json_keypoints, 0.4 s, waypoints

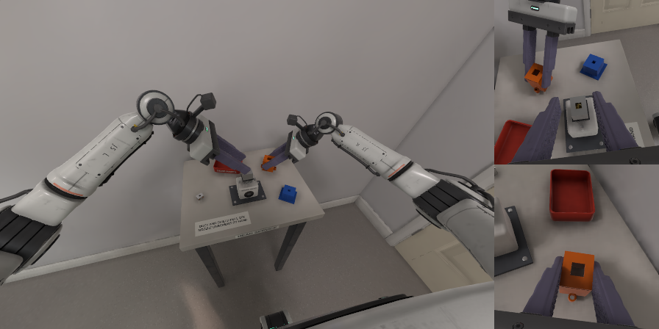R 594 -200 822, 31 55 -77, 88 -48 0, 36. L 499 -83 933, 2 -67 -74, -100 -2 -1, 46. Base. Camera 150 -18 1269, 70 -16 -70, -22 -98 0
{"right": {"points": [557.1, -266.4, 914.9, 569.2, -186.2, 822.1, 618.7, -213.5, 822.2]}, "left": {"points": [496.8, -2.2, 1021.4, 466.1, -83.5, 932.3, 531.9, -82.1, 932.7]}, "base": [0.0, 0.0, 0.000]}

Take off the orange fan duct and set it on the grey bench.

{"right": {"points": [556.0, -266.3, 904.7, 572.3, -188.4, 811.9, 613.3, -210.9, 812.0]}, "left": {"points": [496.5, -11.7, 991.3, 466.2, -93.7, 902.7, 532.0, -91.6, 902.8]}, "base": [-0.5, 0.0, 0.000]}
